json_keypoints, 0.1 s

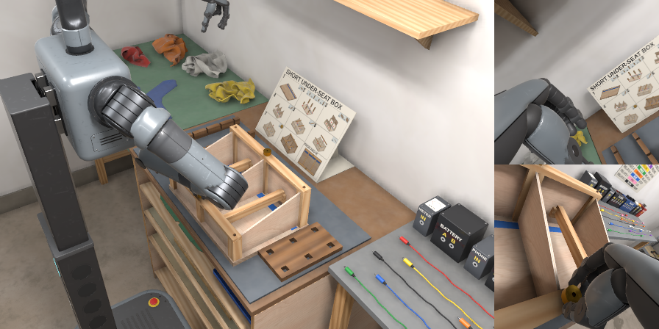R 301 -104 146, -1 0 -100, 67 -74 0, 18, tips 18 29 123, 25 66 125, 6 61 124, -14 43 57. L 599 277 511, 0 0 -100, -100 -2 0, 54, tips 17 13 122, 24 -58 126, 6 -57 124, -12 -33 68. Base. Camera -204 -1165 1196, 42 66 -62, 84 -54 1
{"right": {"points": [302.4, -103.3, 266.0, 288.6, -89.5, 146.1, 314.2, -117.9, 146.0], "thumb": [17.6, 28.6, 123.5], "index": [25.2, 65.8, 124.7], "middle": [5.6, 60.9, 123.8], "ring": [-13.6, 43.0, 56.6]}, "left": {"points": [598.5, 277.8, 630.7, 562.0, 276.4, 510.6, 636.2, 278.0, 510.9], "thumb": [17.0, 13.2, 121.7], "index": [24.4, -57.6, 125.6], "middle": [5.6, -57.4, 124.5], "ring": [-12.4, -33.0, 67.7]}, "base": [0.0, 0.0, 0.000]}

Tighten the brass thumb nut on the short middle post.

{"right": {"points": [302.8, -101.3, 266.1, 295.5, -92.8, 146.0, 309.5, -111.9, 146.2], "thumb": [20.3, 46.5, 118.3], "index": [24.2, 54.3, 121.6], "middle": [5.6, 55.1, 121.4], "ring": [-13.5, 43.1, 56.6]}, "left": {"points": [599.5, 277.2, 630.3, 562.9, 275.9, 510.2, 637.0, 277.4, 510.4], "thumb": [16.9, 12.8, 121.8], "index": [24.4, -57.4, 125.6], "middle": [5.6, -57.6, 124.4], "ring": [-12.6, -33.6, 68.1]}}
